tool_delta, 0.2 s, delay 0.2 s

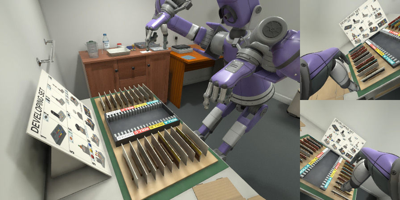R 27 169 720, 0 100 0, -90 0 -44, 49, tips 15 2 125, 15 87 126, 6 44 74, -10 40 66. L 210 267 417, 0 100 0, 90 0 44, 49, tips 15 -2 125, 15 -87 126, 6 -44 74, -10 -40 66. Base. Camera 1348, 0 52 85, 100 0 0

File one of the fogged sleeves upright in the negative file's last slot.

R430500572500500500476t500516500i500481500m500500500r500500501 L501473557500500500476t500484500i500519500m500500500r500500500
